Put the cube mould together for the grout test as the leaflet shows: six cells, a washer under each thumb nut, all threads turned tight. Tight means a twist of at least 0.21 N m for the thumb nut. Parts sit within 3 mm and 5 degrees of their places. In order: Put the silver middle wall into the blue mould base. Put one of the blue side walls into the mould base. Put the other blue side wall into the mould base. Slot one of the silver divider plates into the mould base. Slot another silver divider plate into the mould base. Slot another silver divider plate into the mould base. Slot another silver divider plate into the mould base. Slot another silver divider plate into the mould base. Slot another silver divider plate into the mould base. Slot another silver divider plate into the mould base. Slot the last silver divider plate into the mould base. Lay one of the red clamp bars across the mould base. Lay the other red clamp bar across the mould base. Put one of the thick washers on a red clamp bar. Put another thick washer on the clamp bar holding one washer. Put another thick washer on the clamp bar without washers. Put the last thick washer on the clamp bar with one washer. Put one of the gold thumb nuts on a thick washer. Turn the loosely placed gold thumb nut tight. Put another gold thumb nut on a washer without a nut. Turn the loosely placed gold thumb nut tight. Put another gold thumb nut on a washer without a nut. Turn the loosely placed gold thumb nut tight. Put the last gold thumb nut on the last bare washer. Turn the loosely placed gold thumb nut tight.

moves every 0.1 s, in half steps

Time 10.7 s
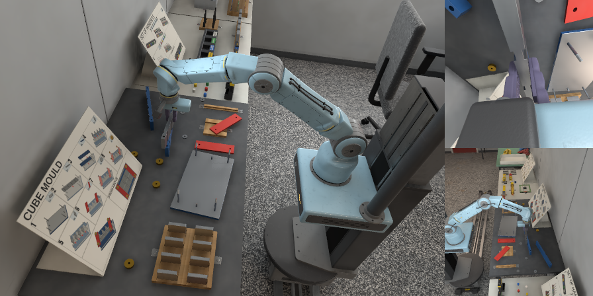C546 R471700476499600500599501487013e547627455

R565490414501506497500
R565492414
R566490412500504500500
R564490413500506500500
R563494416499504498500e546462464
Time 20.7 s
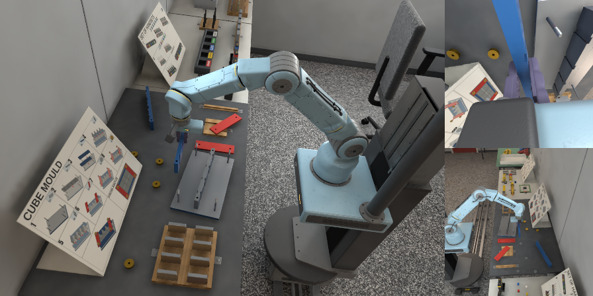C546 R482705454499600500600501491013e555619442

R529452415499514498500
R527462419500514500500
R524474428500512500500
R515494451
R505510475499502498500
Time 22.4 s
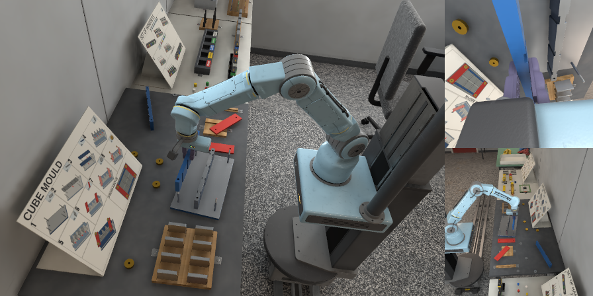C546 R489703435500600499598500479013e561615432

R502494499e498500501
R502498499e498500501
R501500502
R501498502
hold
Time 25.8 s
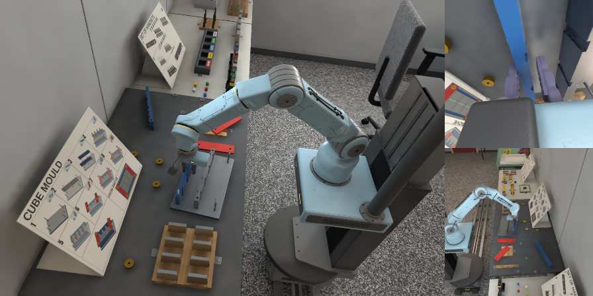C546 R488721434500600499598500479028e554622431

hold
hold
hold
R500502500
hold
hold
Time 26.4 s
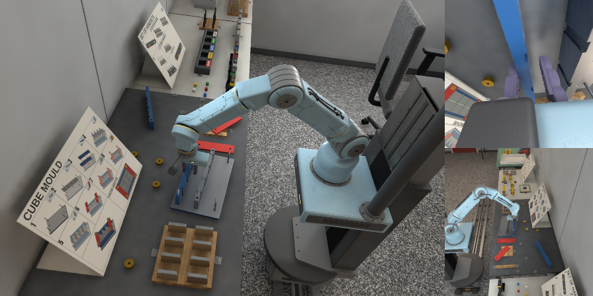C546 R488722434500600499598500479028e554623431

R498480501
R497460502
R493446512501494502500
R487448523501482502500
R479460544502460503500
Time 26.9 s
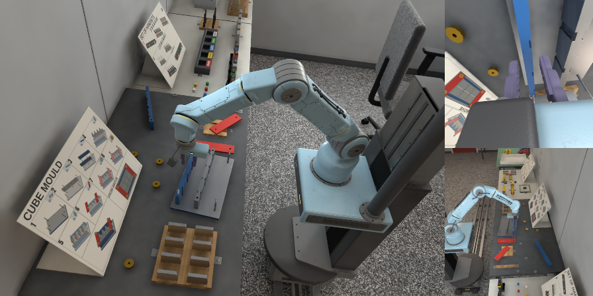C546 R487711437499600500599501485028e556619433

R473476557505438507500
R471488564507426507500
R470494566509422506500
R469498565509422506500
R471498564511424505500
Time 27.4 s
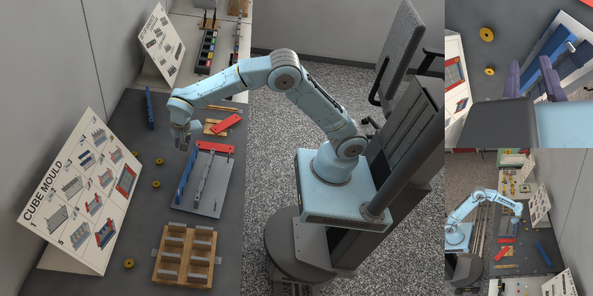C546 R479708454492600504587505550028e554619447

R471500564512422504500
R468500563512422504500
R469500565514422503500
R472500562517424503500
R472500562517424503500
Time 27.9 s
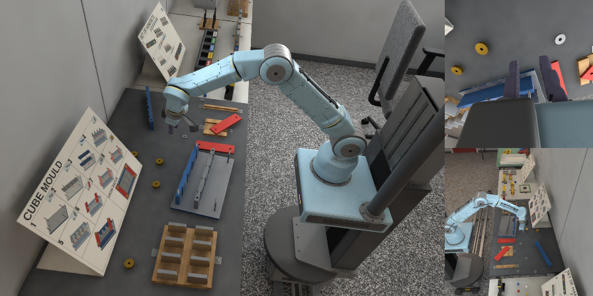C546 R471708471485599509530496595028e551623461

R472500562516424501500
R471500564517424500500
R469500565520424501500
R471500564522424500500
R471498564523424499500
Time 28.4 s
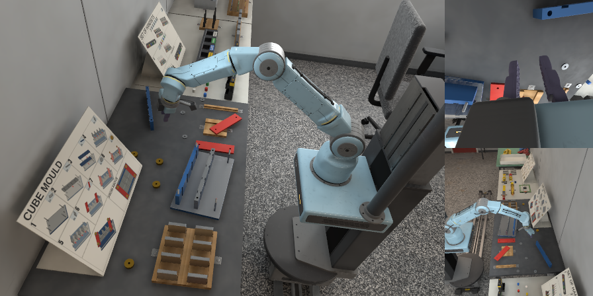C546 R463707489478597512460479589028e549629474

R471498564523424499500
R471500564523426499500
R471500564525426497500
R470502562527426496500
R471504564528426495500
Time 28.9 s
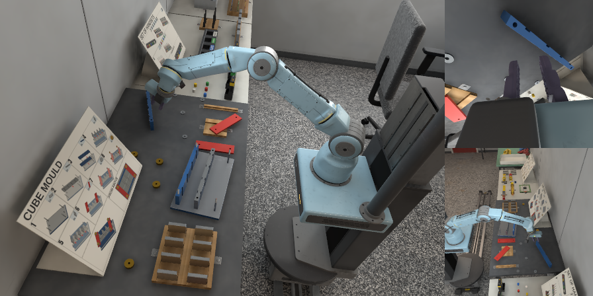C546 R455707506470594517412466535028e547638485

R470508566528428495500
R472518562527436496500
R473530557522446497500
R480538538513468498500
R486538519504488499500
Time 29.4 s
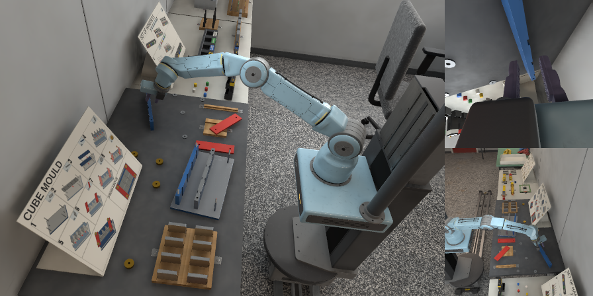C546 R448713521465592519407469479028e543652493

R493522507
R498508501
hold
R500500500
hold
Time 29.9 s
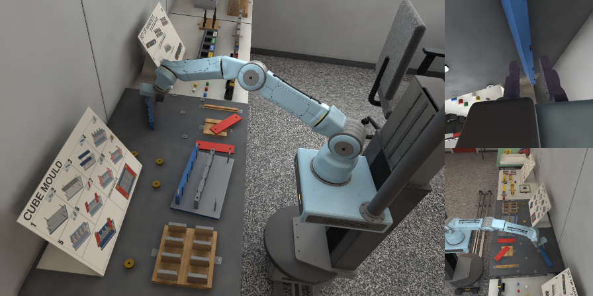C546 R447716522464591519408469478028e542655493

R500502500
R496510501502500499500
R491520501
R488528503
R487532506
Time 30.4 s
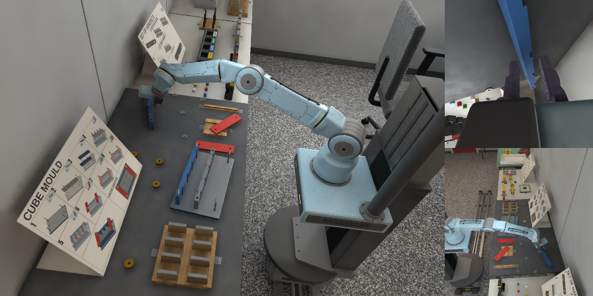C546 R445720523465592520407469478028e541660493

R487532506
R491526504500500500489
R494512502
R494506499
R494502499500500500490
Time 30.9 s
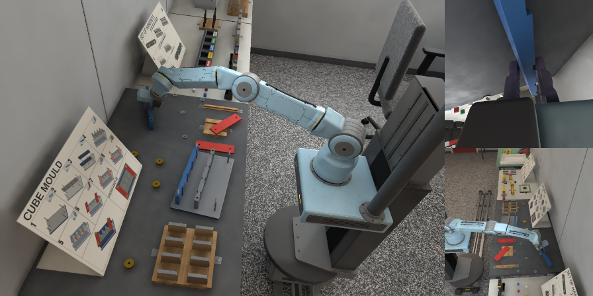C546 R443725524465592520407470478021e538667492

R494502499501500502490
R494504499501500502491
R494502499499500503493
R496502498499498503493
R496502498498498501493
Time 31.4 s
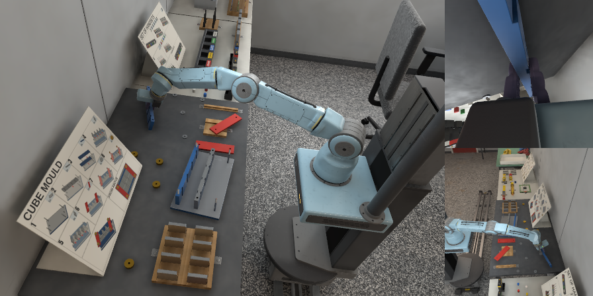C546 R443725524465591520407470478014e538667492

R496502498500500500500
hold
hold
R501482494
R505460489
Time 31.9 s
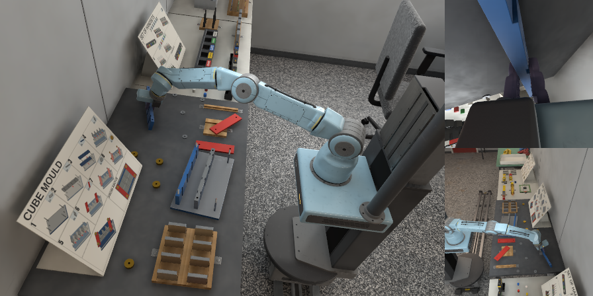C546 R443725524466592521407470478013e538667491

R520428472498500501500
R534408457500504500500
R551414436501506497500
R560440425499508496500e541386479
R566460419501510494500
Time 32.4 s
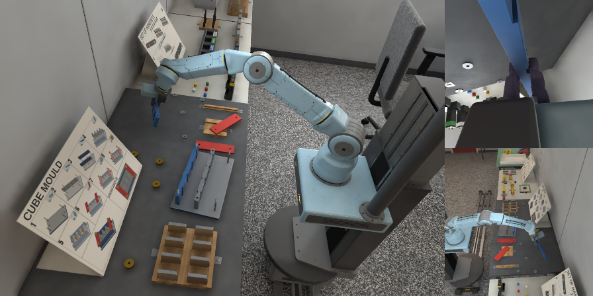C546 R453708510470593520405473482013e546641488

R566472416501510494500
R567476413500510493500
R569476417500510493500
R569478414500510493500
R568478412500512493500
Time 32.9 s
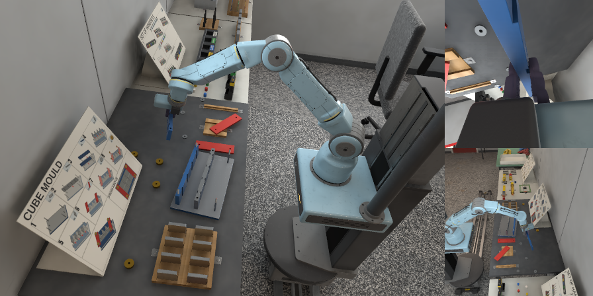C546 R472704487479595522402480492013e556621476

R568478415500512493500
R568480415502510492500
R569480414503510493500
R567480413503510493500
R568478415502512492500
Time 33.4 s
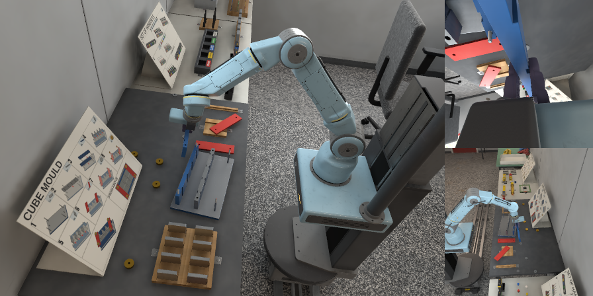C546 R490701464489596524401488502013e564610463

R568480415502512492500
R569480414503510493500
R568478412503510493500
R568480412503510493500
R568482415503510493500
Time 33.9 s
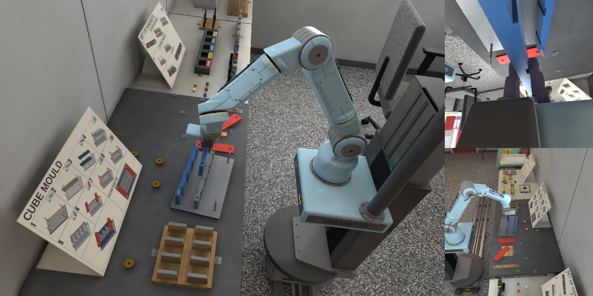C546 R509698441498597525401495513013e572603451

R566486416503512493500
R561490422503510493500
R547504444503506493500
R529516468502504496500
R514518485
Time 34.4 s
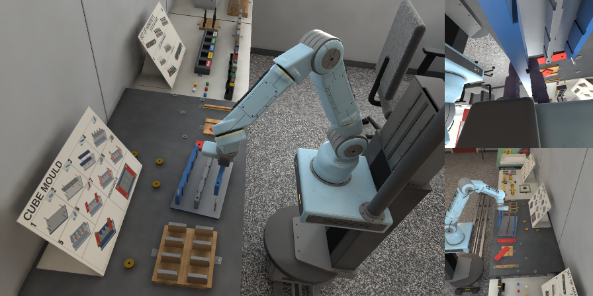C546 R522699424506596526402500521013e575601443

R504508492503500501500
R501500497
R500498500
hold
hold
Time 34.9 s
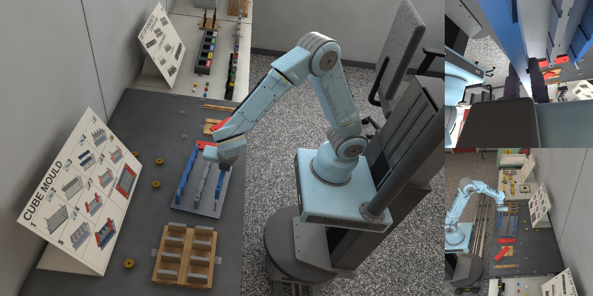C546 R523702423506596527402500521013e574602443

R500492500503500501500
hold
hold
R499496498501500502500
R499500498501500504500
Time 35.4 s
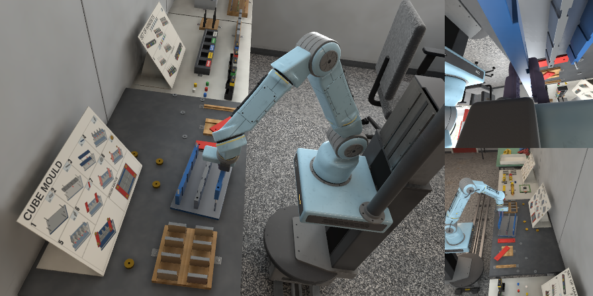C546 R523702423505596527402499521013e573602442

R499500498
R502498499
R500498500
R500498500
R500498500
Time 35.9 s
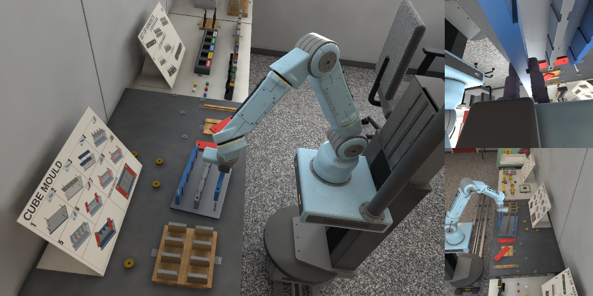C546 R522704423504596527402498521013e573603442

R502500499
hold
hold
hold
R500502500503498501500
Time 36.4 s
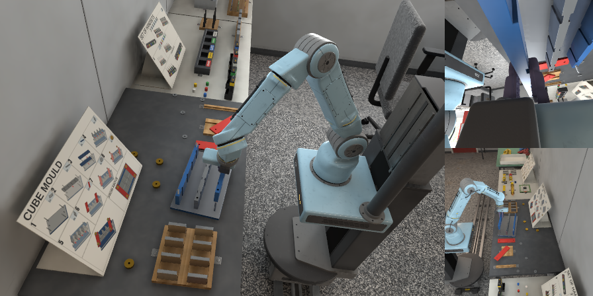C546 R523705423504596527402498521013e572603442

R502512499
R502512499503500501500
R500506500
R500502500
R502500499
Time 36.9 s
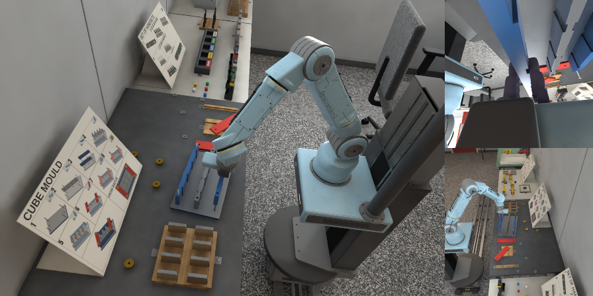C546 R522709423504596527402498520014e570605441

R502498499
R500498500
hold
hold
hold
R502508499e488508503
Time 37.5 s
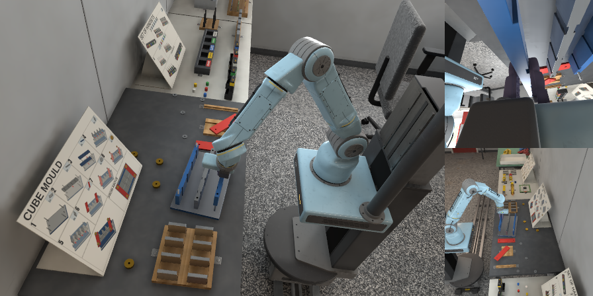C546 R522710423504596527402498520013e570605441

R502526499e478516500
R503538501e476520493
R503538501e478522489
R504528499e483518490
R503522501502500499514e489512491
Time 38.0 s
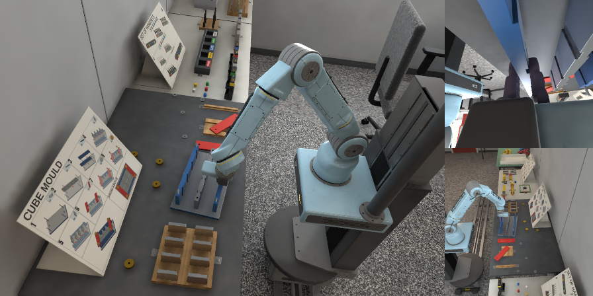C546 R522720423504596527402498520013e563610440

R503510501
hold
hold
R503500501500500500500
hold
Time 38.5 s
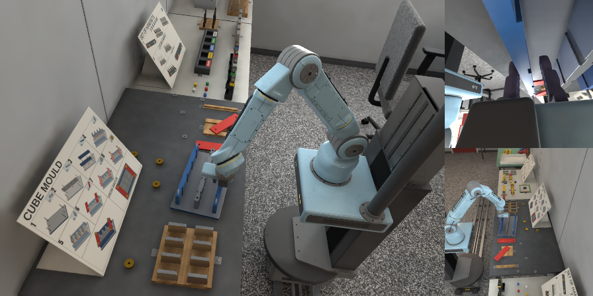C546 R523721423504596528402498520028e563611439

R500500500
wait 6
R498500501
hold
hold
hold
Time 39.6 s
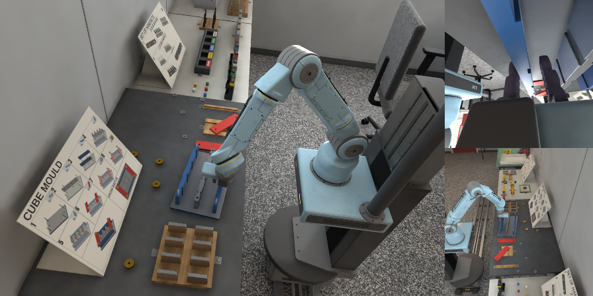C546 R523722423504596528402498520028e563611440

R501482494
R501462484
R495438472499508503500
R486428459496518505494
R480440439493540512500
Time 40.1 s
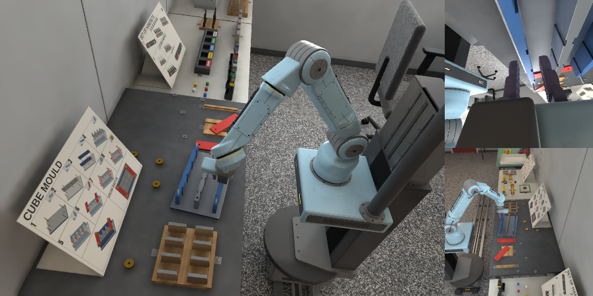C546 R521710417503596526404496527024e568607439

R475462425490562517500
R474482419488574518500
R474494423487576516500
R475500425487574513500
R475500428486574512500
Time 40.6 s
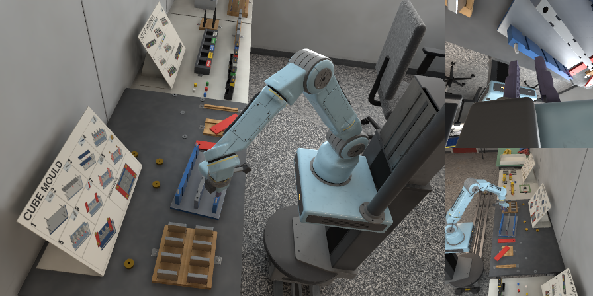C546 R515704396502599514442490581022e568609430

R474504426485576510500
R474510423486576507500
R475524428486568505500
R478534433488558503500
R485540457494534502500
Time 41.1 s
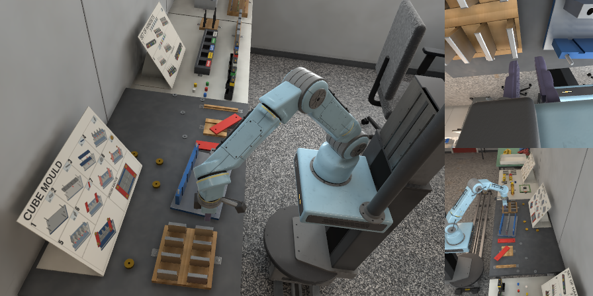C546 R508709377500600500504500600022e564617418

R494540480498512501500
R498526497
hold
hold
hold
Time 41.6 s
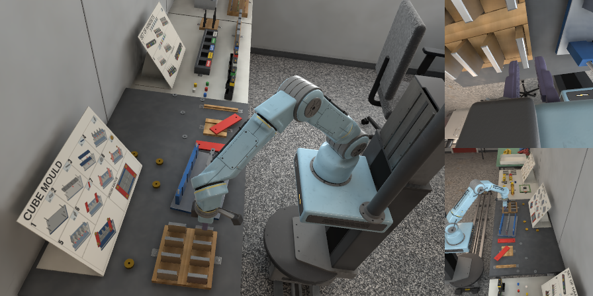C546 R507714374499600499509501600022e562620416

R499510498
R499520498499498498500
R497528499
R498530501
R500530500
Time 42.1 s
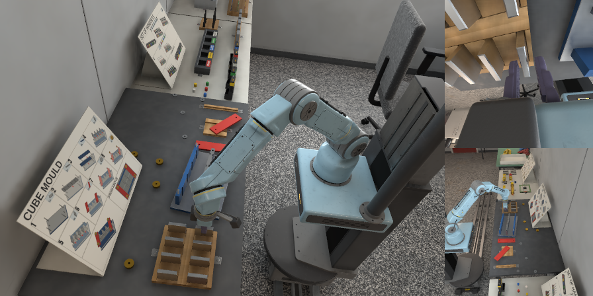C546 R506720374500600499508501600022e559623415

R500524500500500500491
R501512502
R501504504
hold
hold
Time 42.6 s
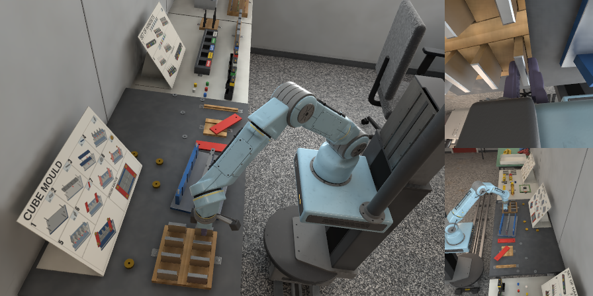C546 R506723375500600499508501600013e558625415

R500500500500500500487
hold
hold
hold
hold
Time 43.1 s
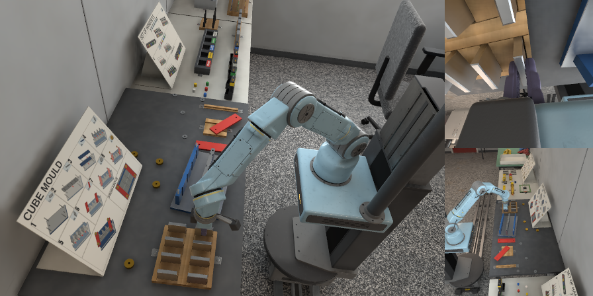C546 R506723375500600499508501600009e558625415

hold
R500482500
R498462504
R492446520500502500500
R482438541500504500500
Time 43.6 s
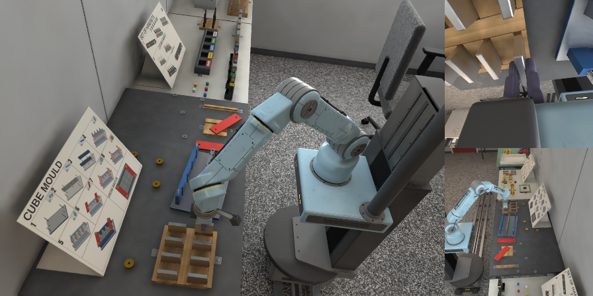C546 R506716376500600499509501600009e560621417

R472444562500506500500
R467452576501508502500
R464462583501510502500
R464470585502512499500
R466480581502510499500
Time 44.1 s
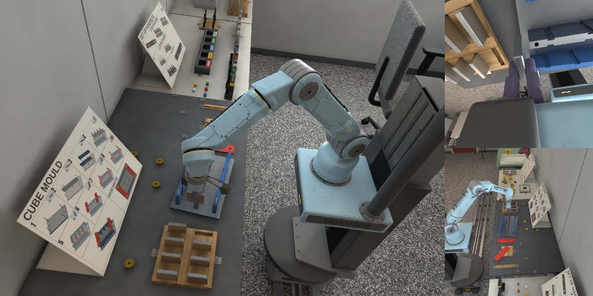C546 R497704397500600500517500598009e561615429

R473490570501508502500
R481506547
R493520524502502499500
R498520508
R499510503
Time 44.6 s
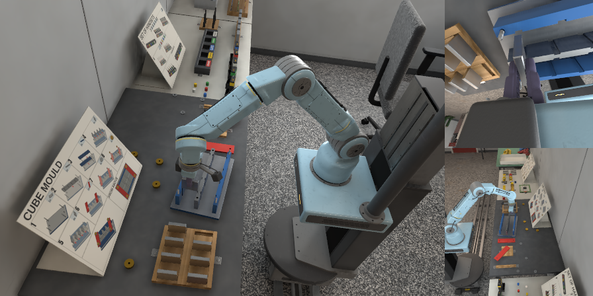C546 R493706408500600501521499598009e559616433

R500504500
R500504500
hold
hold
hold
R500498500498500501500
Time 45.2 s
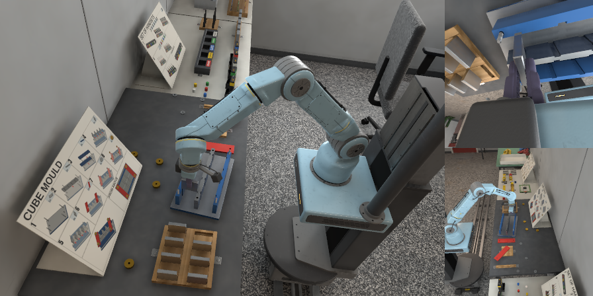C546 R493707408500600501521499598009e558617433

R500500500496500501500
hold
R500502500
R500504500
R500506500
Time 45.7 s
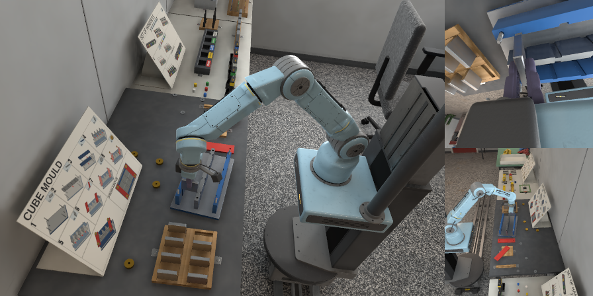C546 R493708408500600499521501598009e558617434

R500508500
R500510500
hold
hold
hold
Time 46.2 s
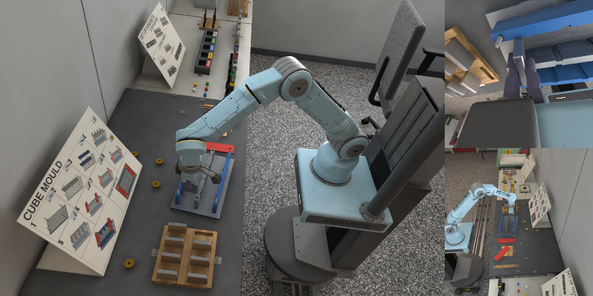C546 R493710408500600499521501598009e557617434

R500514500e492506506
R500532500
R500542500
R503540501
R503530501
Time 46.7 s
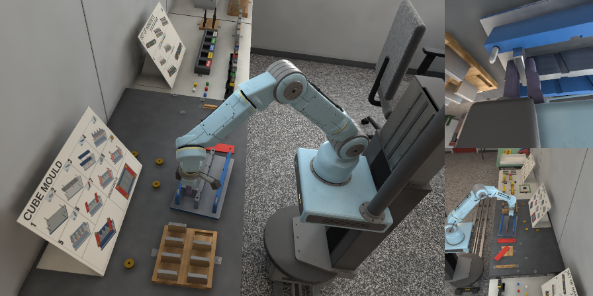C546 R493718408500600498521502598009e554621434

R500520500500500500513
hold
hold
hold
hold
hold
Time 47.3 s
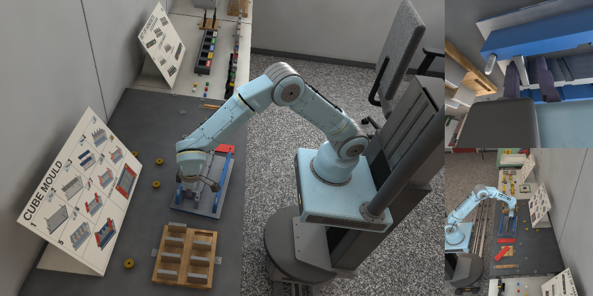C546 R493721408500600498521502598022e553622434

R499482498
R498464497
R497446485
R493442468500498500500
R488456443500494500500
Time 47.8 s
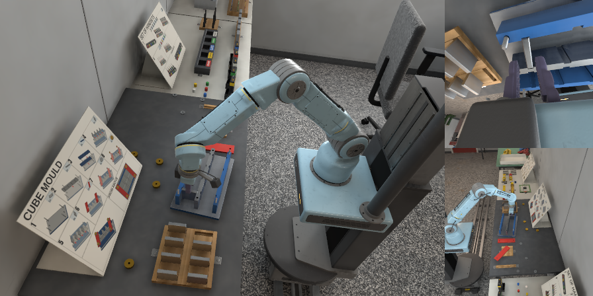C546 R492710405499600498520502598022e556619433

R482472420500490500500
R479490405500488500500
R479502405501488502500
R481514416501490502500
R486524434500492500500
